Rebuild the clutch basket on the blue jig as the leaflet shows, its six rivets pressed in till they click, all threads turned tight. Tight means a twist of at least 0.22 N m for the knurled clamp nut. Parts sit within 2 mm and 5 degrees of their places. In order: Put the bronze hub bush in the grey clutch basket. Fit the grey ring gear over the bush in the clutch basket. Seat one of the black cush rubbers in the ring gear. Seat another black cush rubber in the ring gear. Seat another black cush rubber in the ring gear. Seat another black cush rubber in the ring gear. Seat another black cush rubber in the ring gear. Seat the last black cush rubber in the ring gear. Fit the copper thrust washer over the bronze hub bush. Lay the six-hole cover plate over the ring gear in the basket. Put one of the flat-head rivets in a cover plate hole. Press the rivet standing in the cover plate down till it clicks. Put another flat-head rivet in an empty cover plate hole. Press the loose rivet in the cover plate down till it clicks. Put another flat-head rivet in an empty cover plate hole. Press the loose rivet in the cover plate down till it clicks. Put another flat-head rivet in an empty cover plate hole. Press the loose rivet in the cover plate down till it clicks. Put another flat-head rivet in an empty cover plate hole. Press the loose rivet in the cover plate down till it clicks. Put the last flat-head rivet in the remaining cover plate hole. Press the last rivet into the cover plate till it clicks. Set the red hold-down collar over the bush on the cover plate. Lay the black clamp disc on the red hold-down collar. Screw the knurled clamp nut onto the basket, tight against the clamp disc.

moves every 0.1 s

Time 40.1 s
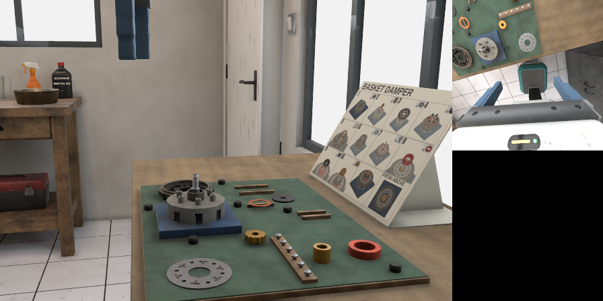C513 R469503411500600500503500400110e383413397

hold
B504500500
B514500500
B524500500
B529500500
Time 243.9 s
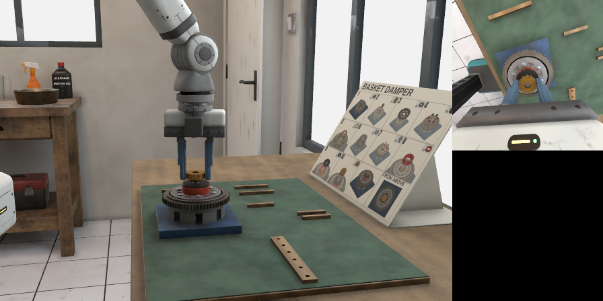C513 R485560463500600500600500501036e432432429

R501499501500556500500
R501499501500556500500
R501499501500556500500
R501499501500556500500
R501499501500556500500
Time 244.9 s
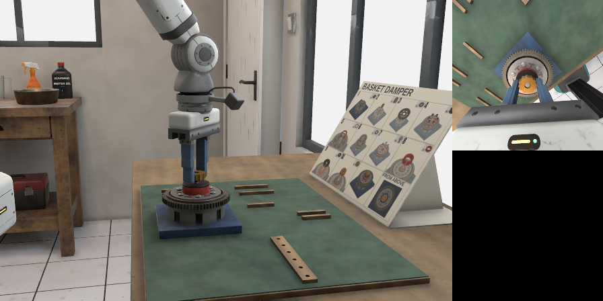C513 R485560463500600500454500411036e432432429

R501499500499556500500
R501499499500556500500
R501499499500556500500
R501499499499557500500
R501499499499557500500
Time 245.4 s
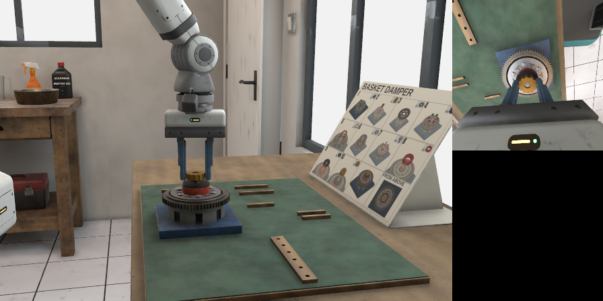C513 R485560463500600500400500504036e432432429

R501498499500556500500
R500498499500552500500
R500498499500534500500
hold
hold
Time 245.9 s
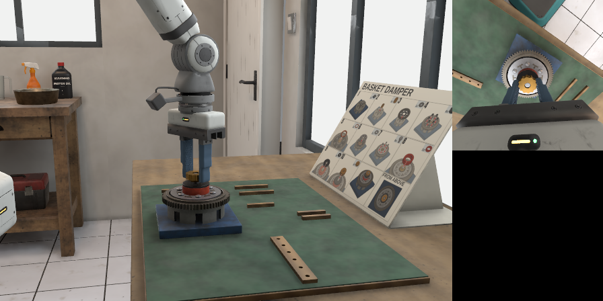C513 R485560463500600500427500568036e432432429

hold
R500498499500500500510
hold
hold
hold
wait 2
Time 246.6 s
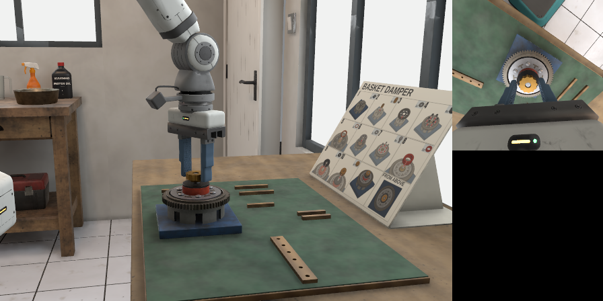C513 R485559463500600500427500568046e432432429

R500501500500496500500
R500501500500488500500
R500501500500475500500
R499500500500460500500
R499500500500450500500
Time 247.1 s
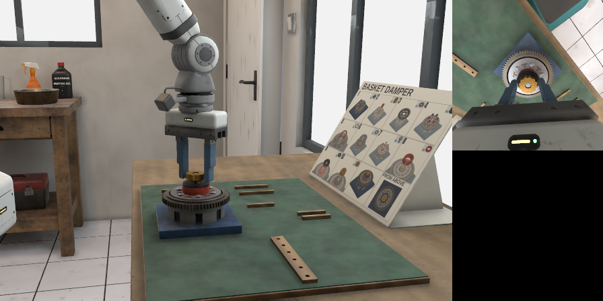C513 R485560463500600500408500539046e433432429

R500500500500447500500
R500500500500447500500
R500500500500447500500
R500500500500447500500
R500500500500446500500
